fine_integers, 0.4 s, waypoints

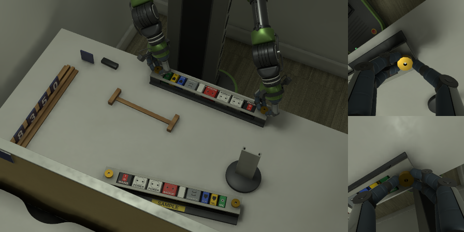R 285 -49 63, -2 -1 -100, -52 -85 2, 18, tips 0 -19 144, 12 16 146, -12 16 145. L 334 363 64, -1 0 -100, 68 74 -1, 18, tips 0 18 145, 12 -17 146, -12 -17 146. Base. Camera 1397 302 1543, -53 -13 -84, -30 95 4
28479,-4851,6305,30069,-8517,-262,1815,0,-1938,14437,1152,1588,14587,-1151,1587,14546,33371,36342,6418,-11355,-29198,131,1824,0,1841,14479,1151,-1695,14568,-1152,-1691,14599,0,0,0

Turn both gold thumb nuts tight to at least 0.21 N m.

28556,-4833,6377,29547,-10516,-90,314,0,-610,13946,1152,551,14211,-1151,655,14196,33418,36362,6476,-13313,-28500,-39,362,0,920,14177,1152,-1202,14370,-1151,-1024,14423,-5,-18,-2
